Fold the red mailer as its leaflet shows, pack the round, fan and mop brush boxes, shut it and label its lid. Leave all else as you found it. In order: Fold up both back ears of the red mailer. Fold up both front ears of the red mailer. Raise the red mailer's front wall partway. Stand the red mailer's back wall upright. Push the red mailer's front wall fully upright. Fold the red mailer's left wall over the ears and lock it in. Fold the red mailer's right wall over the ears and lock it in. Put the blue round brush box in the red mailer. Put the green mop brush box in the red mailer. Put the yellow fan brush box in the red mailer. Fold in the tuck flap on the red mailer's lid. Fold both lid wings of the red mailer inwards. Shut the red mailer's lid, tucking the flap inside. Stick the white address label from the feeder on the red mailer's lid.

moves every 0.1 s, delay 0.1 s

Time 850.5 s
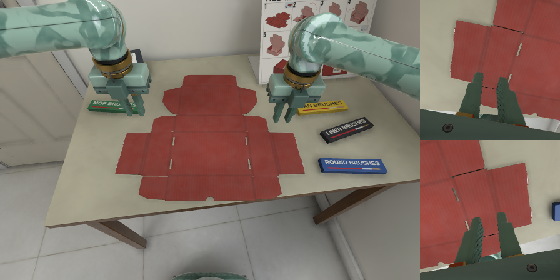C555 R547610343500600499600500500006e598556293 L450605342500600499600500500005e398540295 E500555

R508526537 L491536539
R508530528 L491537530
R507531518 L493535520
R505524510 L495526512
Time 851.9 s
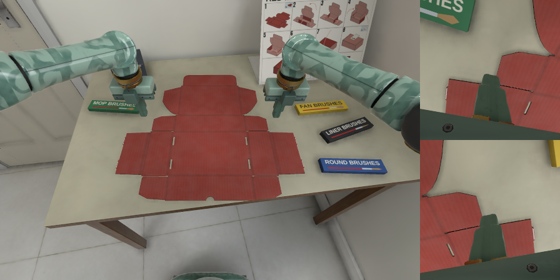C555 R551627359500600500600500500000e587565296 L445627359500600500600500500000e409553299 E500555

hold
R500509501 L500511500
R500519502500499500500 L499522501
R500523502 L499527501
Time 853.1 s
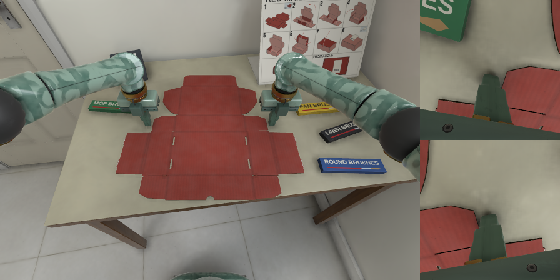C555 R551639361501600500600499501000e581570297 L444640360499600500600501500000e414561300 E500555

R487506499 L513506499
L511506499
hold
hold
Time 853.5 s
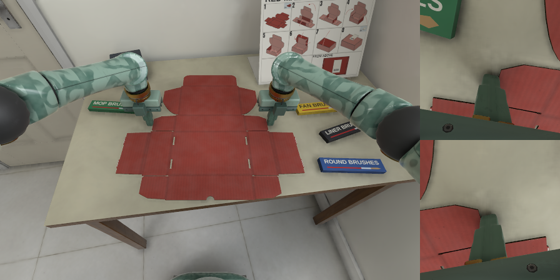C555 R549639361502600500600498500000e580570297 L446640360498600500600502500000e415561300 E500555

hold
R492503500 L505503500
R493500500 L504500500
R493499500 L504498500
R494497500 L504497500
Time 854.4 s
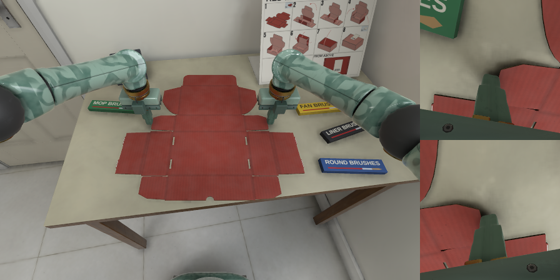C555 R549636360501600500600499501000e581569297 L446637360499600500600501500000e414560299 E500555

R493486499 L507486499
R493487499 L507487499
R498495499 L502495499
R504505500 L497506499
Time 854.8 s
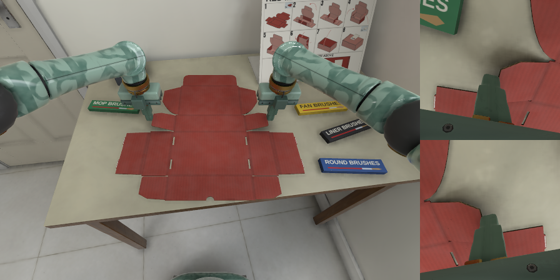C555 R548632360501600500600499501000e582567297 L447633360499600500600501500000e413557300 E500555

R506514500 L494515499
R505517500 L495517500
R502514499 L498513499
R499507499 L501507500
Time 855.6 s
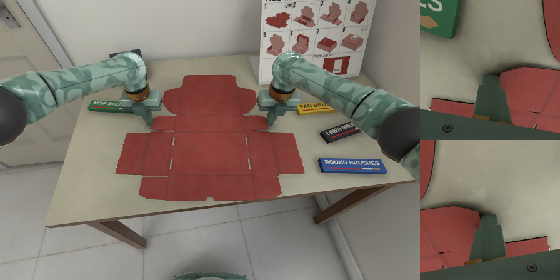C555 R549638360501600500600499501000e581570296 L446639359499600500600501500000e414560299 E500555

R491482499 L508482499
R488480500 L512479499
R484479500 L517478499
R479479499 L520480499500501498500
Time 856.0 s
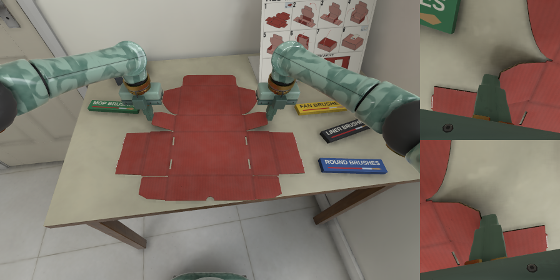C555 R545630360501600500600499501000e581567298 L450631360499600500600501501000e414556301 E500555

R474482499500500505500 L525483499500501495500
R470488500500500509500 L529488499500501492500
R470495500500500513500 L531494500500500487500
R469499500500501516500 L531498499500500484500
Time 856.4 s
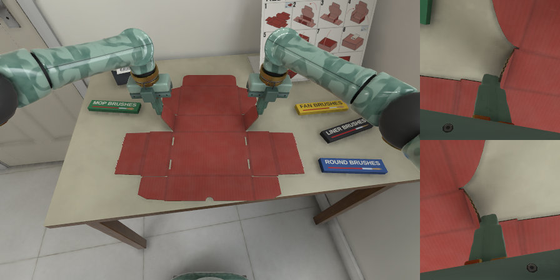C555 R534624360490599500599510501000e579565299 L461625359510599500599490500000e415554301 E500555

R468505499500500517500 L531504499500500483500
R470510499500500515500 L530509500500500485500
R474515499500500511500 L527515500500500489500
R477518499500500507500 L524518499500500492500
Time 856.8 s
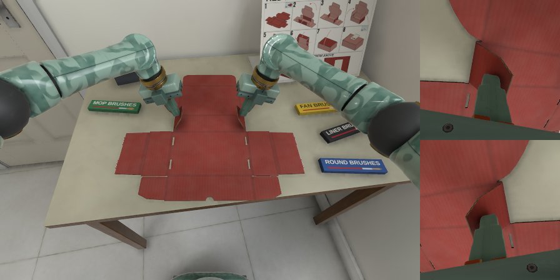C555 R522628360469595499595531501000e575571298 L474629359531595500595469500000e418561300 E500555

R481518499501500504500 L518517499
R486515500 L513515500
R492511499 L508511500
R496506499 L505506500
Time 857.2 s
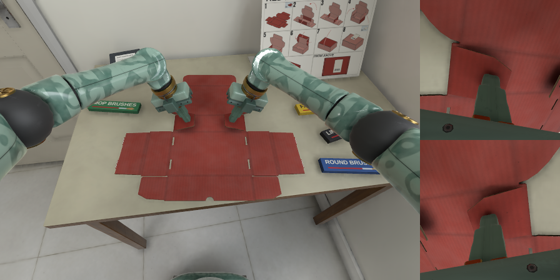C555 R515635360466594500594534501000e570574297 L480636359534594500594466500000e424565300 E500555

L502502499
R500498500 L500499499
R505492500 L494492499
R511484500500500499500 L488484499
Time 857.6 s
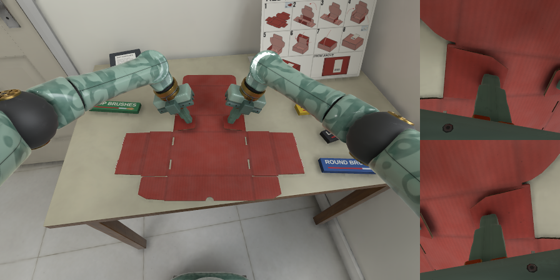C555 R516634360466594500594534501000e570574297 L479635359534594500594466500000e423565300 E500555

R520479500500500495500e516486503 L480479499500500505500e484482501
R525478499500500491500 L474478500500500510500
R530482499500500488500 L470482500500500513500
R532488498499500487500 L469488498500500513500
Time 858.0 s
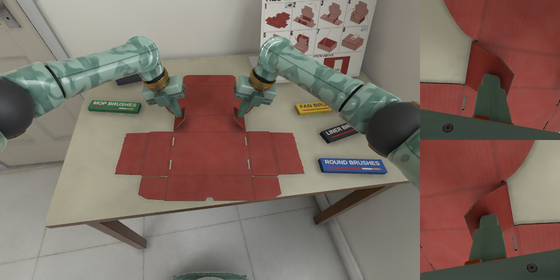C555 R526626360477597500597523501000e577568298 L469627360523597500597477500000e417558301 E500555

R532493490499500489500 L468493489500500510500
R532496479500500492500 L468497478500500508500
R528500463500500493500 L472500464500500507500
R523503452500500494500 L478503452499500506500
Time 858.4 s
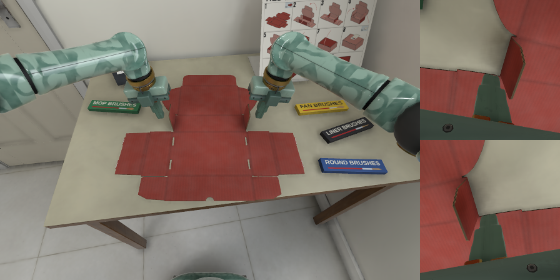C555 R539624351490600501600510501000e590566294 L456625351510599501599490500000e405553297 E500555

R519505446499500494500 L481506445499500506500
R517506445499500495500 L482506445499500506500
R517506444499500495500 L483505445499500505500
R517506444499500496500 L483506445499500504500e473494480
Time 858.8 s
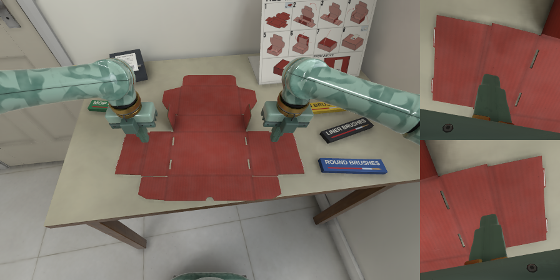C555 R547627329498600501600502500000e605566285 L448628329502600501600498500000e390552289 E500555

R516507445 L484508445
R514511448 L485511448
R511518459 L489518459
R508523472 L493523473
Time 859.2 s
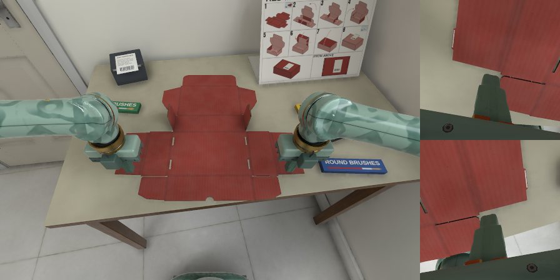C555 R553631309500600501600500500000e616567274 L442633308500600501600500500000e381552280 E500555

R504519486 L497519486
R501512495 L499512496
R499508499 L500508500
R498507500 L502507500
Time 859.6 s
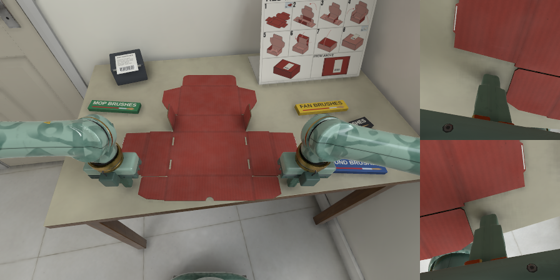C555 R554638305500600500600500500000e617570271 L441639305500600500600500500000e380556278 E500555

R493504500 L507504500
R488501500 L513501499
R488501500 L513501500
R492501500 L510501500
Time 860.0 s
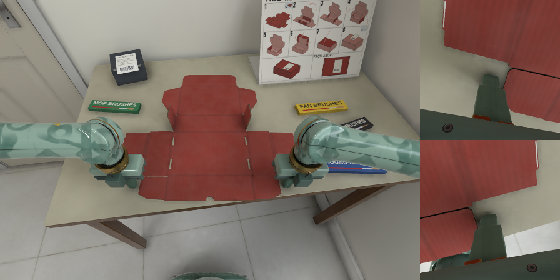C555 R550639305500600500600500500000e614571273 L445640304499600500600501500000e383557281 E500555

R492501500 L507501500
R492501500 L506501500
L505501501
hold
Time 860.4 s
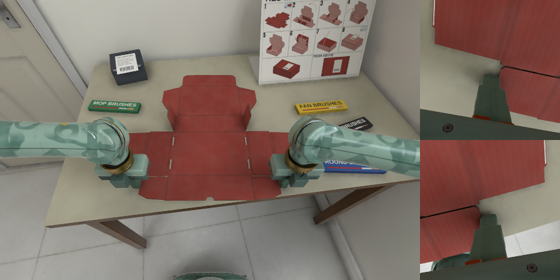C555 R549639305501600500600499500000e613572275 L447640305499600500600501500000e384557282 E500555

hold
R494500500 L504500500
L505500500
R493499500 L505499500
R493497500 L505497500
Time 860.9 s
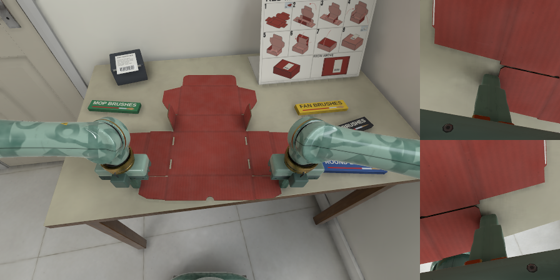C555 R549639305502600500600498500000e613572275 L447640305498600500600502500000e384557282 E500555

R494495500 L505495500
R494492499 L505492499
R493490499 L506489499
R493488499 L507488499
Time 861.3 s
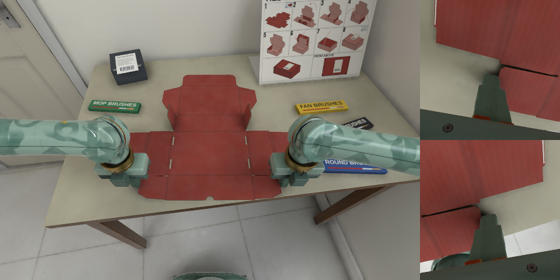C555 R549637305502600500600498500000e613571275 L447638305498600500600502500000e384556282 E500555

R492486499 L508487499
R492487499 L508487499
R497496499 L503495499
R503506499 L497506500
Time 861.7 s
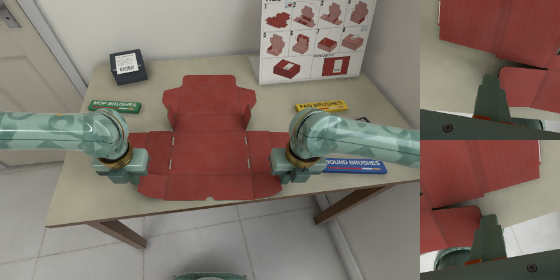C555 R547632305502600500600498500000e613569276 L448633305499600500600501500000e384553283 E500555

R505514499 L495515500
R504517500 L496517500
R502514500 L498513499
R500507500 L500507500
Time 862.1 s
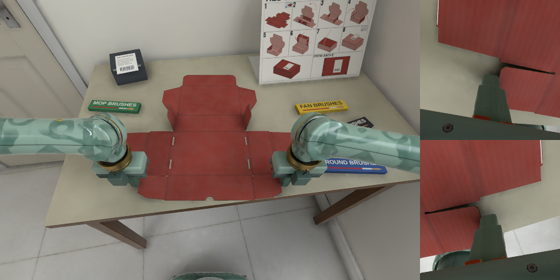C555 R549638305500600500600500500000e614571274 L446639304500600500600500500000e383557281 E500555

R497502499 L503502500
R495499500 L505499500
R495494500 L506494500
R494487500 L506488499
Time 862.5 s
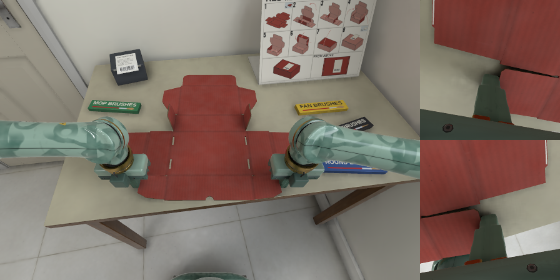C555 R548639305501600500600499500000e613571275 L447640305499600500600501500000e384557282 E500555

R491482499 L508482499
R488480499 L512479499
R484479499 L516479499
R480480500500500502500 L520480499
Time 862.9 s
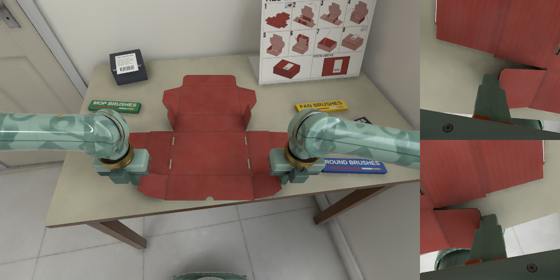C555 R546631305501600500600499501000e612568278 L450632305499600500600501500000e385553284 E500555

R475483500500500505500 L525483499500501495500
R471488500500500508500 L529488499500501491500
R469494500500500513500 L530494500500500487500
R469499499500500516500 L530499499500500484500
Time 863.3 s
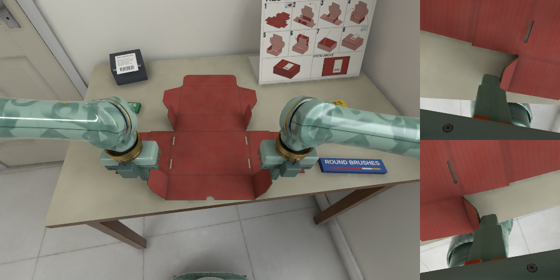C555 R535624305493600500600507501000e608568282 L460626304508600500600492500000e388552287 E500555

R470505499500500517500 L531504499500500483500
R470510499500500516500 L530509500500500484500
R473515500500500512500 L527514500500500488500
R476518499500500507500 L523517500500500493500
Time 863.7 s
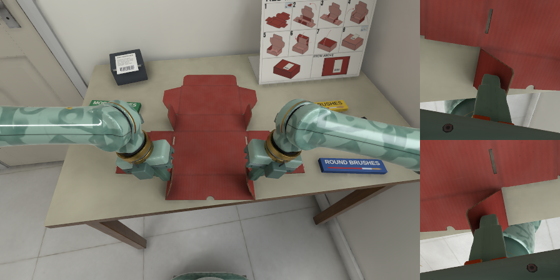C555 R523628305470596500596530501000e606576279 L473629304530595500595470500000e389560285 E500555

R482517499500500504500 L518517499500500496500
R487515499 L513515500
R492511500 L509511500
R495507499 L505507499
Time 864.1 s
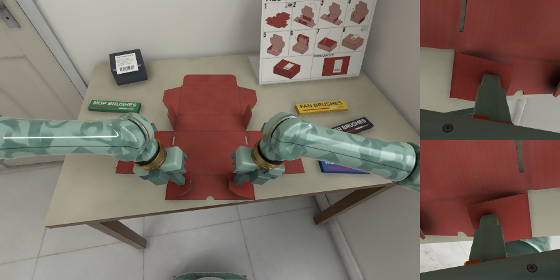C555 R515635305466594499594534501000e602581279 L480636305534594500594466500000e394566287 E500555

hold
R501499499 L499499499
R505492500 L495491500
R511484500500500499500 L488484500500500501500
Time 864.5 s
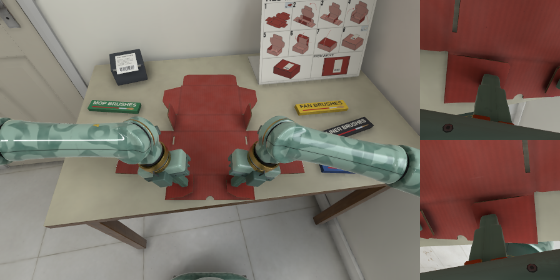C555 R515635305466594499594534501000e602581279 L480636304534594500594466500000e393565287 E500555

R520479500500500495500 L481480500500500505500
R526478500500500490500 L475479499500500510500
R530482500500500487500 L470482499500500513500
R530486500500500487500 L468488497500500513500
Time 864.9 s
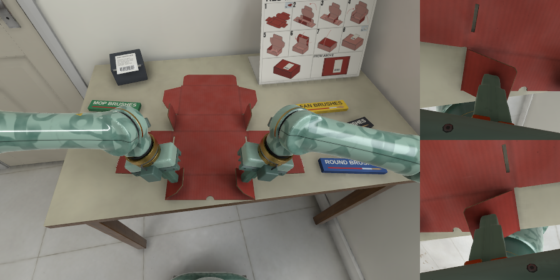C555 R524627305475597500597525501000e607572281 L472628304526597500597474500000e389557286 E500555

R521480503500500492500 L470493485500500511500
R509473507500497496500 L477497472500500509500
R494475512501484498500 L493503467500500508500
R482483517502471497500e476496521 L508508471499500508500
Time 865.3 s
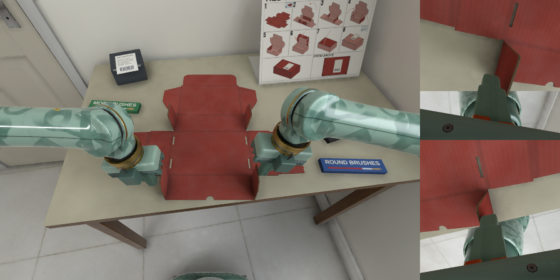C555 R531618307485599500599515505000e607565284 L461625297511599501599489500000e386553285 E500555

R475493521503465497500 L515509484499500508500
R473500522503464497518 L514507496500500507500
R472504522503464497500 L508504500500500504500
R471506522503464497540
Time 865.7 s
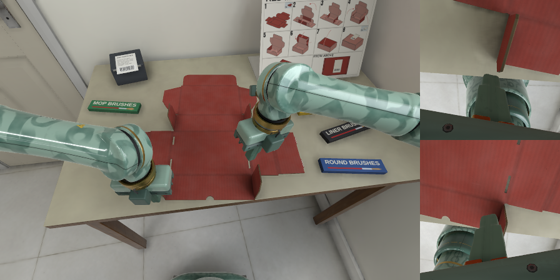C555 R520615316490599497584510553015e592566293 L466629291501600500600499500000e396555292 E500555

R471507522503464498528
R472509521503464498534 L500499500500500500500
R475515520504463498500e463516504
R479522517504464498525
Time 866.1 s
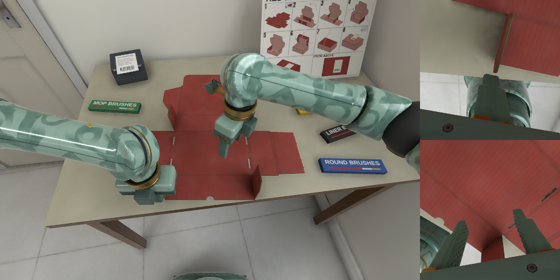C555 R508619325496600496545505589074e575570298 L467629291500600500600500500000e397555292 E500555

R486529511504467498500 L500500499
R492533506503472498500
R497531503502483499500
R498526502
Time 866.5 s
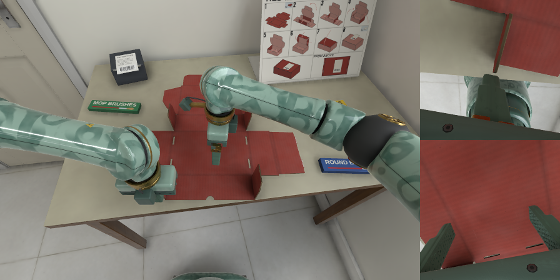C555 R503631329500600499501501600099e567578295 L467629291500600500600500500000e397555292 E500555

R499518501
R500512499501500500500
R501510499
R500509499
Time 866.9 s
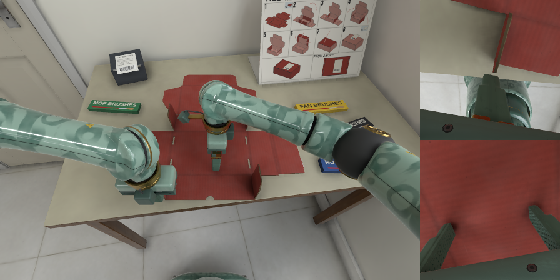C555 R502638330500600500499500600099e566581294 L467629291500600500600500500000e397555292 E500555

hold
hold
hold
hold
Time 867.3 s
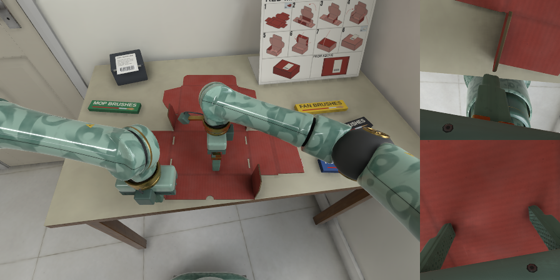C555 R502638330500600500499500600098e565581294 L467629292500600500600500500000e396555293 E500555

L499500501
hold
hold
L500500501
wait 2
L499494505
L498490510500501500500
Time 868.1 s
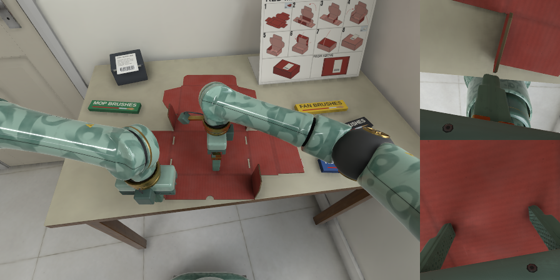C555 R502638330500600500499500600098e565581294 L466629292500600500600500500000e396554293 E500555

L498490510
L500492508
L500493509
L500493511
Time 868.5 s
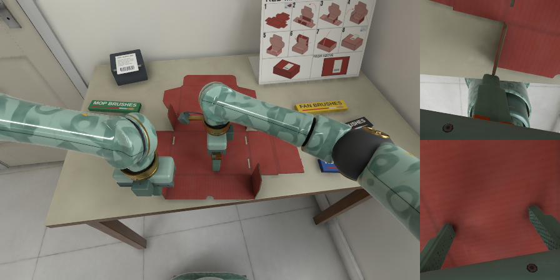C555 R502638330500600500499500600098e565581294 L466625295500600500600500499000e396551293 E500555

L500492514
L500491517
R500509499 L500492521
L500493525
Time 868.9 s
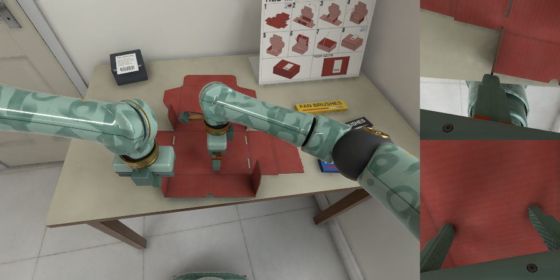C555 R502638331500600500499500600099e565581295 L466621300501600499600499499000e396548294 E500555

L500496528
L500499530
L500503530
L499506529
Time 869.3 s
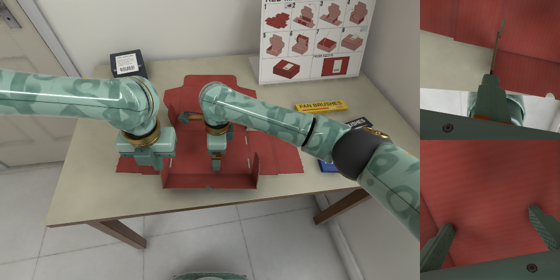C555 R502638331500600500499500600099e565581295 L466618311501600500600499499000e398547295 E500555

L499508526
L500510524
L500510520
L499508517
